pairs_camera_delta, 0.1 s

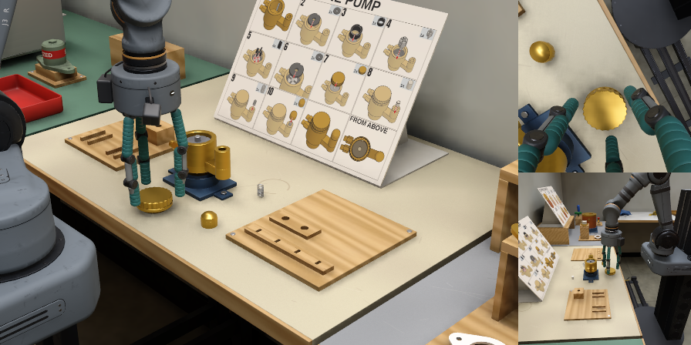R -166 23 1302, 0 90 45, -59 36 -72, 67. Camera 633, -1 -90 -44

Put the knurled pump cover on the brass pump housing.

position x=+0 y=+10 z=+5 rotation rx=+0.1 ry=+0.1 rz=-0.1
